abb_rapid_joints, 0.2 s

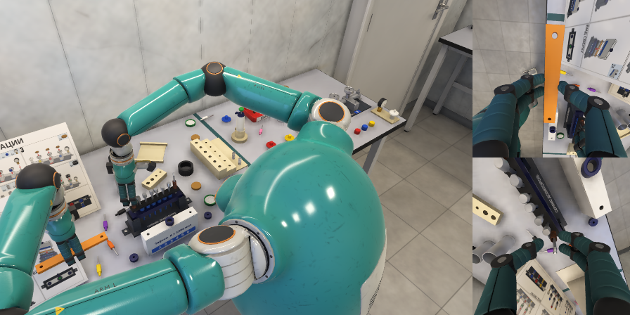R joints 110 19 -89 74 103 -77 -56, 454 94 140, 0 0 -100, -67 75 0, 23, tips 0 -21 145, 12 19 147, -12 19 147. L joints 76 87 -58 116 -82 90 28, 402 323 193, 0 0 -100, 94 -34 -1, 17, tips 0 18 145, 12 -16 146, -12 -16 146. Torso joints 473. Base. Camera -146 509 924, 38 -63 -67, -84 -55 4
T_ROB_R: MoveAbsJ [110.0,18.8,-89.3,74.2,103.2,-77.1,-55.9], vmax, fine, tool0;
T_ROB_R: g_MoveTo 22.7;
T_ROB_R: Set_thumb [0.0,-20.5,145.3];
T_ROB_R: Set_index [11.5,19.1,146.8];
T_ROB_R: Set_middle [-11.5,19.5,146.7];
T_ROB_L: MoveAbsJ [76.0,86.8,-57.5,116.0,-81.8,90.1,28.3], vmax, fine, tool0;
T_ROB_L: g_MoveTo 16.6;
T_ROB_L: Set_thumb [0.0,17.6,145.2];
T_ROB_L: Set_index [11.5,-16.0,146.1];
T_ROB_L: Set_middle [-11.5,-16.1,146.4];
Set_torso [473.5];
Set_base [0.0,0.0,0.0];

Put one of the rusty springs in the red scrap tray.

T_ROB_R: MoveAbsJ [108.7,18.2,-90.1,74.1,102.1,-75.8,-55.7], vmax, fine, tool0;
T_ROB_R: Set_thumb [0.0,-21.0,145.3];
T_ROB_R: Set_index [11.5,19.0,146.8];
T_ROB_R: Set_middle [-11.5,19.3,146.7];
T_ROB_L: g_MoveTo 1.5;
T_ROB_L: Set_thumb [0.0,3.2,139.2];
T_ROB_L: Set_index [11.5,-3.8,141.1];
T_ROB_L: Set_middle [-11.5,-3.9,142.2];
Set_base [0.0,0.1,0.0];
